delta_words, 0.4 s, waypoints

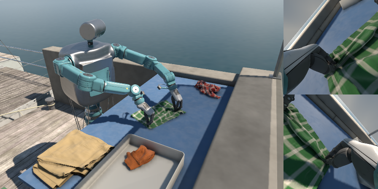R 26 730 1039, 0 100 0, 75 0 -66, 0, tips 15 40 124, 22 51 126, 3 47 124. L 219 731 1196, 0 100 0, -56 0 83, 0, tips 14 -37 124, 22 -49 125, 5 -49 125. Base. Camera 752, -1 46 89, 100 3 0

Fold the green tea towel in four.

R right 2 down 7 near 2 cw 2t506534482i496473486m502491494 L right 1 down 6 near 3 ccw 1t505465481i496525486m500511493 B500500500
